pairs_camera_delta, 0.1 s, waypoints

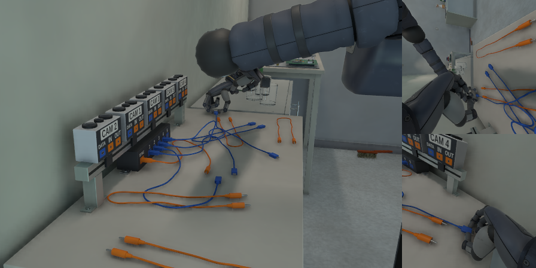R 55 -75 1509, -6 100 -4, -100 -6 -2, 3, tips 18 33 106, 18 59 109, 7 43 66, -9 41 58, -21 40 53. L 118 -132 1251, -45 54 71, -75 20 -63, 11, tips 18 -28 107, 18 -66 108, 6 -44 74, -10 -40 66, -21 -39 60. Base. Camera 397, 1 -95 -31

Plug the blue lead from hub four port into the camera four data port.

R: position x=+20 y=-29 z=-29 rotation rx=+0.0 ry=-5.2 rz=-1.7 grip=-3 thumb thumb_x=+0 thumb_y=+2 thumb_z=-1 index index_x=+1 index_y=-5 index_z=-2 middle middle_x=+0 middle_y=+1 middle_z=-2 ring ring_x=+0 ring_y=+0 ring_z=-1 little little_x=+0 little_y=+0 little_z=-1 | L: position x=+4 y=+1 z=+14 rotation rx=+0.0 ry=-0.1 rz=+0.0 thumb thumb_x=+0 thumb_y=+0 thumb_z=+0 index index_x=+0 index_y=+0 index_z=+0 middle middle_x=+0 middle_y=+0 middle_z=-1 ring ring_x=+0 ring_y=+0 ring_z=+0 little little_x=+0 little_y=+0 little_z=+0 | base forward=+0 left=+0 turn_left=+0.0
